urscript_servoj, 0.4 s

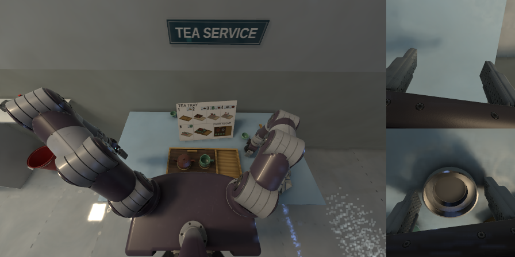R joints 34 60 37 66 0 17 -92, 397 -414 20, 0 0 -100, -85 53 -1, 94. L joints 48 30 25 108 0 18 -62, 291 441 197, -1 -1 -100, 24 97 -1, 94. Torso joints 844. Base. Head 0 57. Camera 12 0 907, 54 0 -84, 0 -100 0
servoj([0.5900, 1.0497, 0.6413, 1.1548, 0.0003, 0.2885, -1.6077]) # right
rq_move(1) # right
servoj([0.8305, 0.5177, 0.4378, 1.8817, 0.0002, 0.3115, -1.0740]) # left
rq_move(0) # left
set_torso([0.844])
set_base([0.000, 0.000, 0.0000])
set_head([0.0007, 0.9958])

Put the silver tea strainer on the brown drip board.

servoj([0.5884, 1.0506, 0.6395, 1.1532, -0.0019, 0.2917, -1.5952]) # right
rq_move(87) # right
set_base([0.000, 0.000, -0.0002])
